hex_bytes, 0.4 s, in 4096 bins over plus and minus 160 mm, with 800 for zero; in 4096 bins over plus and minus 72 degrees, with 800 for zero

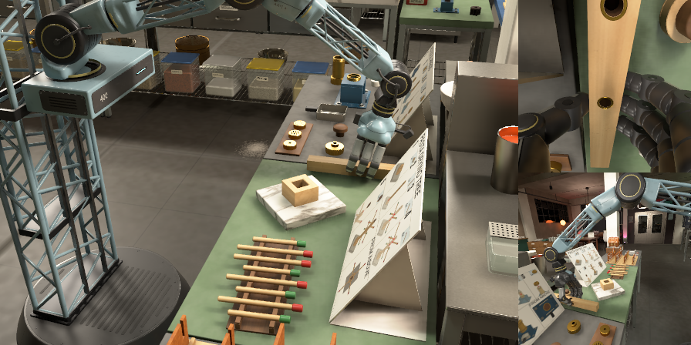R 279 834 1461, -23 97 7, -27 0 -96, 28, tips 0 -27 175, 30 25 178, 0 25 178, -30 25 178. Camera 872, -1 50 86, 100 2 0

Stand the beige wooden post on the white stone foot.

74A96544D8A5919693E97800800800800800800800800800800800800
